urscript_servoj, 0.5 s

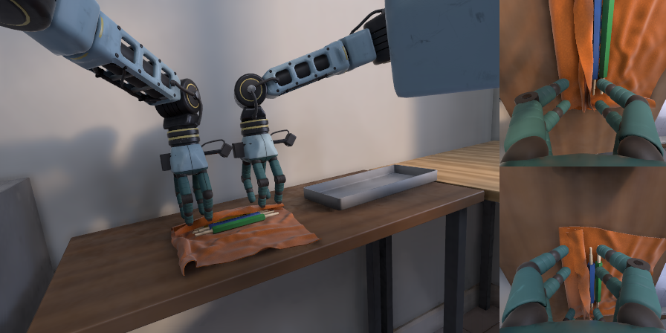R joints 85 7 -104 71 -85 77 73, 478 15 39, -9 1 -100, -98 16 9, 38, tips 19 -27 131, 19 27 131, -19 27 131, -19 -27 131. L joints 94 32 -115 84 -81 71 -139, 500 162 38, -9 2 -100, -98 15 9, 37, tips 19 27 131, 19 -27 131, -19 -27 131, -19 27 131. Torso joints 641. Base. Camera -17 326 216, 85 -49 -18, -51 -85 -11
servoj([1.4858, 0.1199, -1.8088, 1.2419, -1.4895, 1.3355, 1.2720]) # right
rq_move(168) # right
set_thumb([0.019, -0.027, 0.131]) # right
set_index([0.019, 0.027, 0.131]) # right
set_middle([-0.019, 0.027, 0.131]) # right
set_ring([-0.019, -0.027, 0.131]) # right
servoj([1.6345, 0.5556, -2.0049, 1.4743, -1.4124, 1.2460, -2.4307]) # left
rq_move(170) # left
set_thumb([0.019, 0.027, 0.131]) # left
set_index([0.019, -0.027, 0.131]) # left
set_middle([-0.019, -0.027, 0.131]) # left
set_ring([-0.019, 0.027, 0.131]) # left
set_torso([0.641])
set_base([0.000, 0.000, 0.0000])

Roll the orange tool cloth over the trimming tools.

servoj([1.4723, 0.1524, -1.7954, 1.3540, -1.4465, 1.3538, 1.3383]) # right
servoj([1.6429, 0.6071, -2.0130, 1.5811, -1.3895, 1.2933, -2.3889]) # left
set_base([0.000, 0.000, -0.0005])
